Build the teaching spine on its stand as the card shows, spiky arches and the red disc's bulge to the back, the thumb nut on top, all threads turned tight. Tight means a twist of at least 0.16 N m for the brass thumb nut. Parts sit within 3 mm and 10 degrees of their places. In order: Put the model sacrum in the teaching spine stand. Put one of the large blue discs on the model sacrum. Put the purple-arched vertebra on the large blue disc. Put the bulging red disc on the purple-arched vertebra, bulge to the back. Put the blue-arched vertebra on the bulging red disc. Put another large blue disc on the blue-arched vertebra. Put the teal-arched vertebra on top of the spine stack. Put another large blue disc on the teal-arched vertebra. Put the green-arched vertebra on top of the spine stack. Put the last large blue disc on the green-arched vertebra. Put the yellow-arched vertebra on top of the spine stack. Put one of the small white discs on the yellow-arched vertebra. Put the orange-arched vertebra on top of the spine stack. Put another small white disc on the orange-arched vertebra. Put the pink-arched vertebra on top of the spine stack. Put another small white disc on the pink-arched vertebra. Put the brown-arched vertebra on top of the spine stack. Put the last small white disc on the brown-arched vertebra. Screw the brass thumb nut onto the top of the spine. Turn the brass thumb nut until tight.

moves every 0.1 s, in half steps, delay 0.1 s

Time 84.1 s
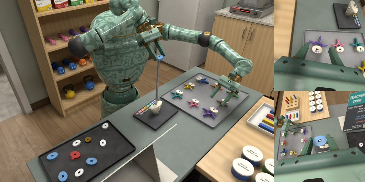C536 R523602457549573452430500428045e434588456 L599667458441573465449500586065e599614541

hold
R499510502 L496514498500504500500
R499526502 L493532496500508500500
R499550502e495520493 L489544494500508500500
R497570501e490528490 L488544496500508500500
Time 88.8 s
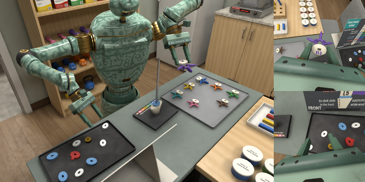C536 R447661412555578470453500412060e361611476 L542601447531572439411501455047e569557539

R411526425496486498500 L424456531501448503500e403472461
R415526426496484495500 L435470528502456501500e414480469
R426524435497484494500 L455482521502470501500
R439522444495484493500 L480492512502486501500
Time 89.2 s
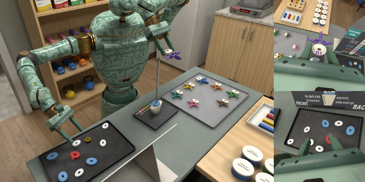C536 R429667397561575476463501407060e363613474 L528593452549573451429500430047e551552533

R460514460494488494500 L497500505
hold
R496500498
hold
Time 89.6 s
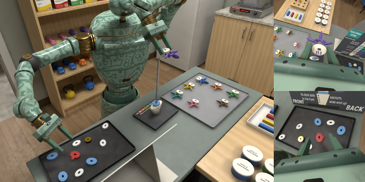C536 R424669392565573478468500405060e365615472 L528593453549573453430500428047e550552533

hold
L489502508e503506495
R500498500 L476506514e503510490
L470506518500502500500
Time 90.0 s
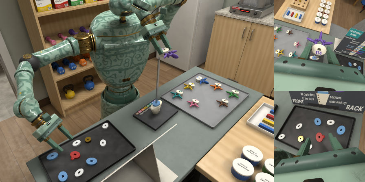C536 R424669392565573478468500405060e365615472 L526594454549573452430500428047e550553532

L474508515500504500500
L484508512
L493510505
L498512499
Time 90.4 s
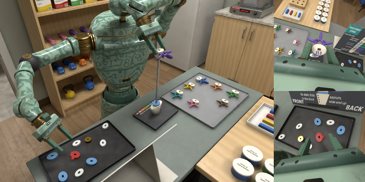C536 R424669392565573478468500405060e365615472 L522596456548573452429500430047e550553531

L498512499
L499510502
L501508503
L501508503
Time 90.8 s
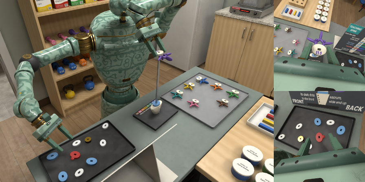C536 R424669392565573478468500405060e365615472 L522598456548573451429500430047e550554531

hold
hold
L502502501
L502496501
L503494499
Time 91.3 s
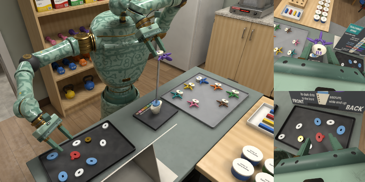C536 R424669391565573478468500405060e365615472 L522598456548573452429500430047e550554531

L503496499
L502500501
L502504501
L500506500
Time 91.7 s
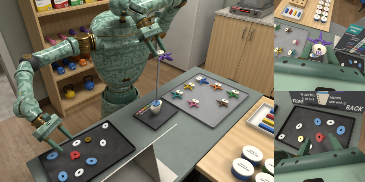C536 R424669392565573478468500405060e365615472 L522598456548573452429500430047e550554530

L499508502
hold
hold
hold
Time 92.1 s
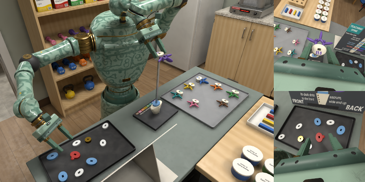C536 R424669392565573478468500405060e365615472 L522599456548573452429500430047e551554530

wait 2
R509514500 L500508500
R517528498500502500500 L499522502
R523542495 L499542502
R525546495500502500500 L499560502
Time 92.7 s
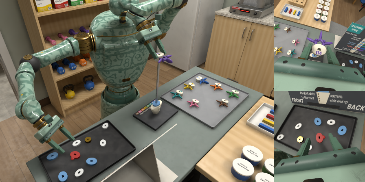C536 R427673391565573477467500406060e367617470 L522602456548573452429500430047e551556529

R522544496 L500584500
R518540496500502500500 L500598500
R511532497 L499606502
R505522498 L499610502
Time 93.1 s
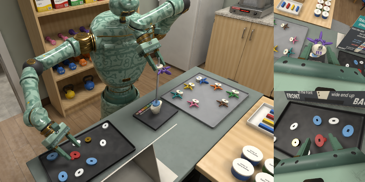C536 R431683390564573477466500406060e371621468 L522621456548573452429500430047e554563522

R502512501 L499612502
R499506502499500502475 L500610500
L498604499
L498600499
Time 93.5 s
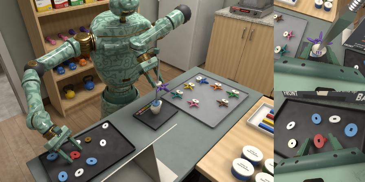C536 R431685390564573477466500406044e371622467 L522644456549573452429501429047e554575513

L497584501
L497566501
L500544500
R500500500500500500490 L500524500
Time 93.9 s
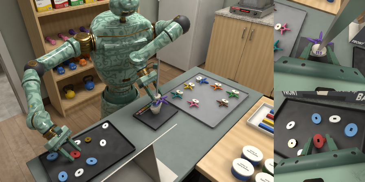C536 R431685390564573477466500406042e371622467 L522661456549573452429501429047e553584508

L498510499
L498504499
hold
hold
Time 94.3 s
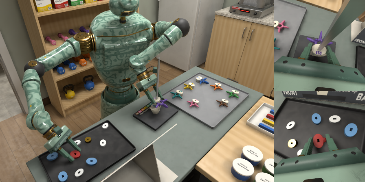C536 R431685390564573477466500406042e371622467 L522663456549573452429500429047e552585508

hold
hold
L498500499500500500517
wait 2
L501498503
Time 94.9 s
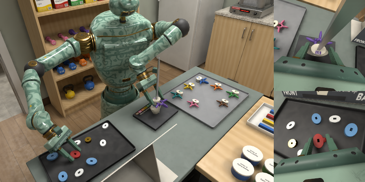C536 R431685390564573477466500406042e371622467 L522663456549573452429500429064e552585507

R502490501 L496490507
R503472504e495482502 L487476516
R513450509500496500500e494472503 L478460529501502503500
R527438521501490498500 L474452540504504505500
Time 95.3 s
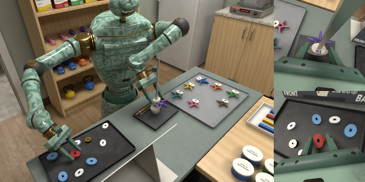C536 R432682390564573477466500406042e370619468 L520660458548573452429500430064e552582509

R547432535501484498500 L486452551509508509500
R563430543500478500500 L507460558514512512500
R576426553500472500500 L540468560519520515533
R582426558502468501500 L574480556521526516500
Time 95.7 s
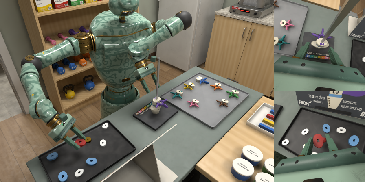C536 R442668398566573485479499402042e370613468 L519651468539580454424500435065e563576517

R586426560502468501500 L601490548518528512500
R586426560500468500500 L619498537512528507500
R584424559501468498500e535466478 L625502529507528504500
R584424559501468498500 L627504526504528502500
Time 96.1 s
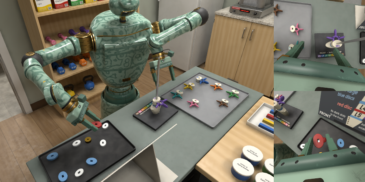C536 R460652410567574501501500400042e375608464 L541649477524587457412500452097e590580540

R584422559501468498500 L627506526503530499500e577540635
R579424559500468500500 L624508527501530498500e558546632
R578422558500468500500 L623510533501532498500e546556634
R579422559500468500500 L621512541501534498500e535572633
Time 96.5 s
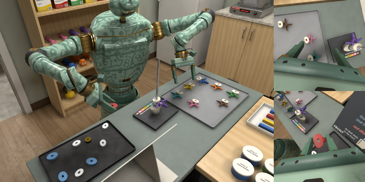C536 R477636422565574516524500403042e386600459 L567651482513588454404500473097e604590569

R579422559501468498500 L616518551498536499500e520586627
R578420558501468498500 L608522561496540498500e504584623
R576422557501470498500 L597526573495544497500
R578420558498468499500 L586528585492548498500
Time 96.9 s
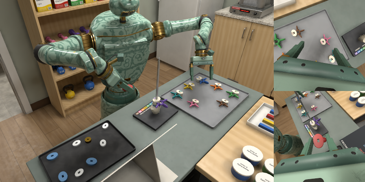C536 R493620434560574532546500411042e402592456 L591655493499587450400500501097e606608595

R576422557498468499500 L570534597490552501500
R573422553501470498500 L551538607487554502500
R564430546501474498500 L533538611484554505500
R553442540501476498500 L514536612485552508500
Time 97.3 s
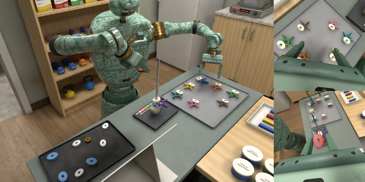C536 R509604446552573544565500424042e422583457 L605662514478582446407500537097e597622616

R537460529500484500500 L503532604486548508500e460534553
R516482513500494500500 L494526586488540509500
L493516560492528507500
L494506528
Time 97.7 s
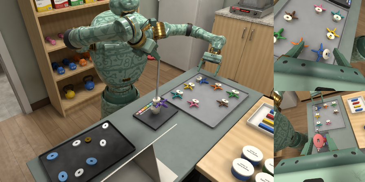C536 R515597451547573549572500431042e430580459 L606668534457573447423500564097e590627625

hold
hold
hold
R509500509
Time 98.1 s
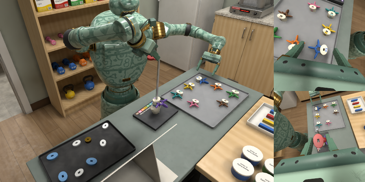C536 R515598450547573549572500430042e429580459 L606669536455573448425500566097e590627625

R519502519
R528502531
R531502535
R528502531
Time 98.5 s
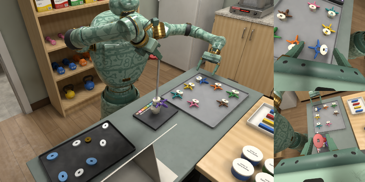C536 R520598455547573549572500431042e432580459 L606669536455573449425500566097e590627625

R522502526
R512506516
R505510507
R503512504e495498502
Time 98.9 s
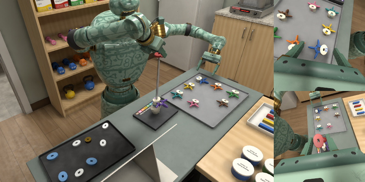C536 R524599459547573549572500430042e433581459 L606669536455573449425500566097e590627625

R502510505e498498499
R500510504
R499510502
hold
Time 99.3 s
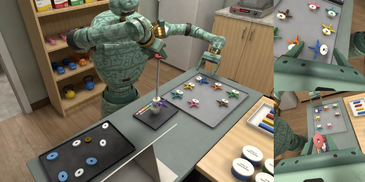C536 R524601460548573549572500430042e432581459 L606669536455573449425500566097e590627625

hold
hold
R497498501
L499502502
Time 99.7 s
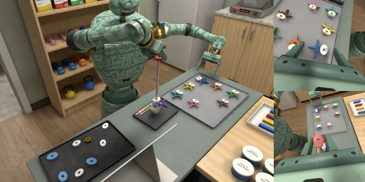C536 R524602460547573549572500430042e432582459 L606669535455573449425500566097e590627625

R497508501 L495516497
R499520502 L491532495
R500538500 L489542492
R498556499 L490546493e503506495
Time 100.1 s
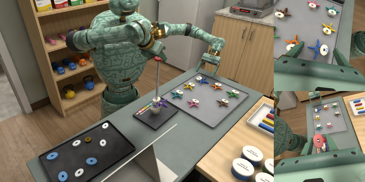C536 R524605460548573549572500430042e431584457 L605674535455573449425500566097e591627624

R497578501 L492544493e503506495
R500600500 L496540495e506498494
R500606500 L496530498e506494494
R500610500 L497522501e504492497
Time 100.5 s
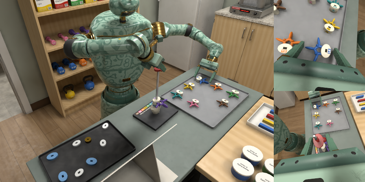C536 R524622460548573549572500431042e428593454 L603683533455573449425500566097e592627623

R498612499 L500514500e504492497
R498614499 L501508498500500500483e504492497
R498604499 Le504492497
R500592500499500502500
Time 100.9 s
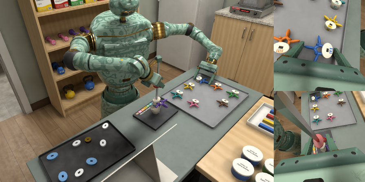C536 R524644460548573549572499431042e427605452 L603685533455573449425500566086e593625622

R500576500
R500554500
R498536499
R500522500 L500500500498500499490
